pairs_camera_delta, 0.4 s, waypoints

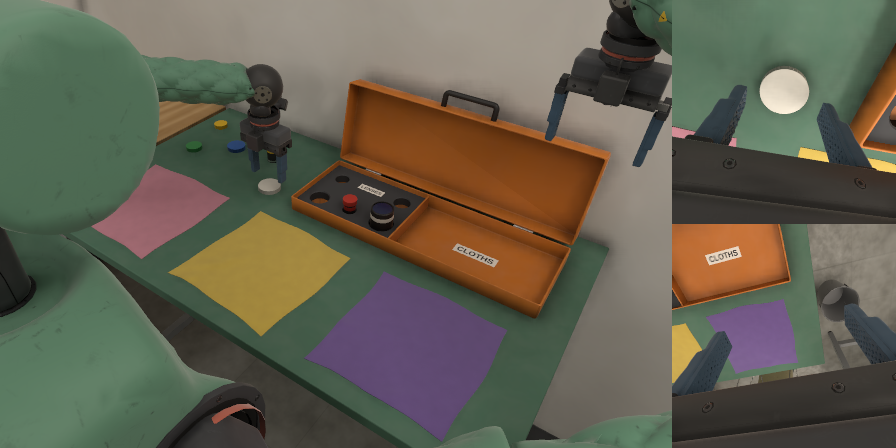R 368 -115 745, -1 78 63, 82 37 -44, 110. L -156 -122 1211, -1 78 63, 82 37 -44, 69. Camera 714, 1 -78 -63

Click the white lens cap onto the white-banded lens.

R: position x=+0 y=+0 z=+0 rotation rx=+0.1 ry=+0.0 rz=+0.0 | L: position x=-1 y=+26 z=+20 rotation rx=+0.2 ry=+0.0 rz=+0.0
